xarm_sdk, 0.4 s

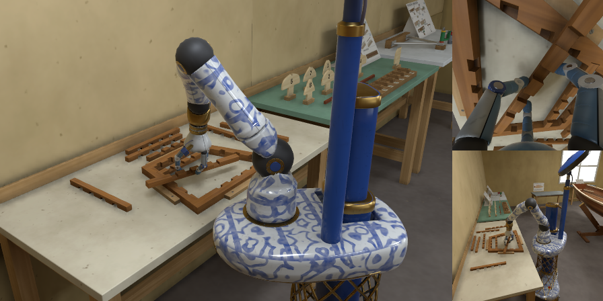R 238 -327 57, 6 -8 -100, 44 -89 10, 61, tips 0 -6 145, 48 27 146, -48 27 146. Base. Camera 362 1112 791, -14 -90 -42, -99 16 -1
arm.set_servo_cartesian([237.5, -327.3, 56.5, 174.4, -0.9, 26.6])
arm.set_gripper_position(365)
arm.move_thumb(0.0, -5.7, 145.2)
arm.move_index(47.6, 27.4, 145.7)
arm.move_middle(-47.8, 27.0, 145.7)
base.move(0.0, 0.0, 0.0)

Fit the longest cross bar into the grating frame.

arm.set_servo_cartesian([152.5, -339.0, 54.8, 173.7, -0.7, 39.9])
arm.set_gripper_position(276)
arm.move_thumb(0.0, 5.5, 138.9)
arm.move_index(41.7, 17.6, 145.1)
arm.move_middle(-42.0, 17.4, 145.1)
base.move(0.2, 0.2, 0.0)
